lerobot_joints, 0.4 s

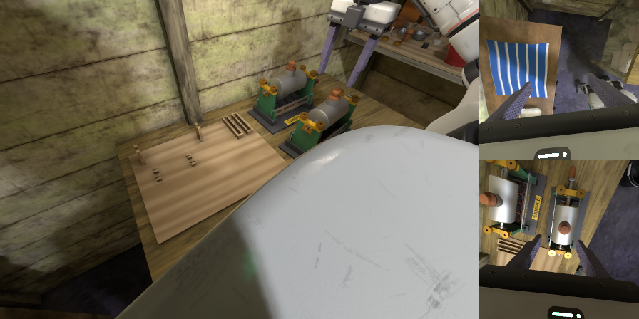R joints 107 97 -81 87 -94 115 84, 301 -622 261, 2 -1 -100, -100 8 -2, 80. L joints -35 128 39 86 120 -90 19, 466 398 295, 0 0 -100, 0 -100 0, 128. Torso joints 386. Base. Head -46 50. Camera 124 -55 530, 45 -46 -77, -72 -70 0
{"right_j1.pos": 107.4, "right_j2.pos": 96.7, "right_j3.pos": -80.9, "right_j4.pos": 87.3, "right_j5.pos": -94.0, "right_j6.pos": 114.8, "right_j7.pos": 83.9, "right_grip.pos": 62, "left_j1.pos": -34.8, "left_j2.pos": 127.6, "left_j3.pos": 38.7, "left_j4.pos": 86.1, "left_j5.pos": 120.1, "left_j6.pos": -89.8, "left_j7.pos": 19.1, "left_grip.pos": 100, "t1.pos": 385.7, "forward.pos": 0.0, "left.pos": 0.0, "turn_left.pos": 0.0, "pan.pos": -46.0, "tilt.pos": 50.1}

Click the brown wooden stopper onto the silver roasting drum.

{"right_j1.pos": 105.8, "right_j2.pos": 90.7, "right_j3.pos": -79.5, "right_j4.pos": 94.4, "right_j5.pos": -88.7, "right_j6.pos": 115.1, "right_j7.pos": 98.4, "right_grip.pos": 62, "left_j1.pos": -34.8, "left_j2.pos": 127.6, "left_j3.pos": 38.7, "left_j4.pos": 86.1, "left_j5.pos": 120.1, "left_j6.pos": -89.8, "left_j7.pos": 19.1, "left_grip.pos": 100, "t1.pos": 385.8, "forward.pos": 0.0, "left.pos": 0.0, "turn_left.pos": 0.0, "pan.pos": -45.9, "tilt.pos": 50.1}
